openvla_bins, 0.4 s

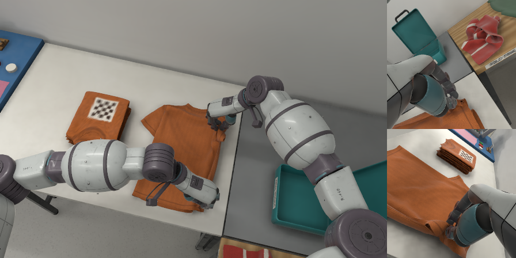R 96 -10 1046, 2 50 87, -97 -21 14, 0, tips 22 51 152, 30 70 155, 6 65 152. L 26 235 938, 4 49 87, -98 -16 14, 0, tips 21 -54 151, 31 -66 154, 6 -65 153. Base. Camera 986, 7 -47 -88

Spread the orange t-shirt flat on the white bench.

104 127 138 122 150 114 0 128 128 128 128 128 128 128 128 128 117 126 131 124 144 119 0 128 128 128 128 128 128 128 128 128 128 128 128
